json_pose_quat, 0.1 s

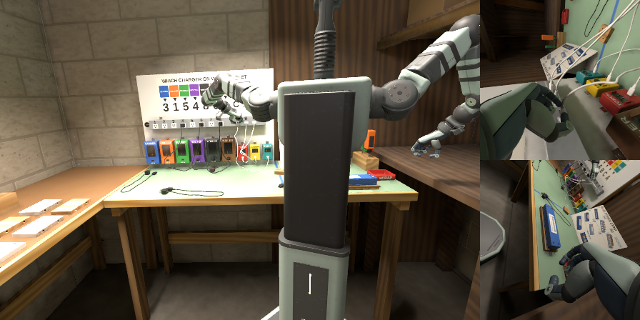R 333 -378 174, 0 0 -100, 42 91 0, 14, tips 14 21 90, 14 58 91, 5 37 62, -9 33 55. L 552 529 286, 60 16 -78, -33 94 -6, 7, tips 14 -26 90, 15 -53 92, 5 -36 62, -9 -33 55. Base. Camera -820 -64 447, 89 38 -25, 38 -92 -5
{"right": {"position": [0.333, -0.378, 0.174], "rotation": [0.001, -0.215, -0.977, 0.002], "gripper": 0.014, "thumb": [0.014, 0.021, 0.090], "index": [0.014, 0.058, 0.091], "middle": [0.005, 0.037, 0.062], "ring": [-0.009, 0.033, 0.055]}, "left": {"position": [0.552, 0.529, 0.286], "rotation": [0.327, -0.170, 0.929, 0.027], "gripper": 0.007, "thumb": [0.014, -0.026, 0.090], "index": [0.015, -0.053, 0.092], "middle": [0.005, -0.036, 0.062], "ring": [-0.009, -0.033, 0.055]}, "base": [0.000, 0.000, 0.000]}

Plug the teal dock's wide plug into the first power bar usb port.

{"right": {"thumb": [0.014, 0.020, 0.091]}, "left": {"gripper": 0.000, "thumb": [0.014, -0.030, 0.090], "index": [0.015, -0.048, 0.091], "middle": [0.005, -0.036, 0.063], "ring": [-0.009, -0.034, 0.055]}}
